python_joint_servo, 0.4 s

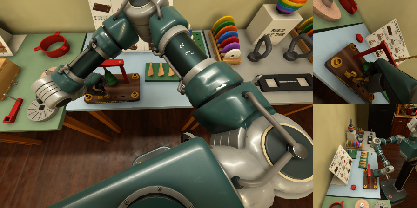R joints 95 -2 -111 99 66 -101 113, 461 83 900, -8 -31 -95, 95 -30 2, 0, tips 15 39 125, 16 56 125, 6 44 72, -10 40 64, -21 39 57. Torso joints 680. Base. Camera 109 -25 1379, 38 -17 -91, -40 -92 0
arm.servo_j([1.666, -0.034, -1.938, 1.723, 1.154, -1.768, 1.971])
arm.gripper.move(0.000)
arm.move_thumb(0.015, 0.039, 0.125)
arm.move_index(0.016, 0.056, 0.125)
arm.move_middle(0.006, 0.044, 0.072)
arm.move_ring(-0.010, 0.040, 0.064)
arm.move_little(-0.021, 0.039, 0.057)
torso.move(0.680)
base.move(0.000, 0.000, 0.000)

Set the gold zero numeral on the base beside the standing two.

arm.servo_j([1.648, -0.029, -1.924, 1.723, 1.136, -1.783, 1.966])
arm.move_thumb(0.015, 0.041, 0.124)
arm.move_index(0.016, 0.054, 0.125)
torso.move(0.679)
